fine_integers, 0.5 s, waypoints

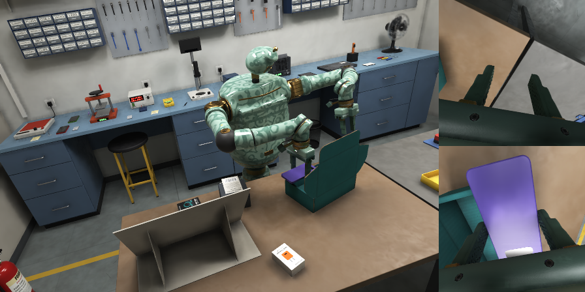R 483 -75 119, 0 -1 -100, -100 -2 0, 72. L 394 310 151, 20 1 -98, -1 100 0, 51. Base. Camera 1214 -732 785, -82 34 -47, 45 88 -14
48261,-7491,11912,22441,-21902,20,7166,39423,30959,15075,-147,29365,60,5065,0,0,0

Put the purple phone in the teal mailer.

52118,60,10568,22845,-21607,25,6372,39413,30991,15066,-144,29361,40,5065,2,0,0
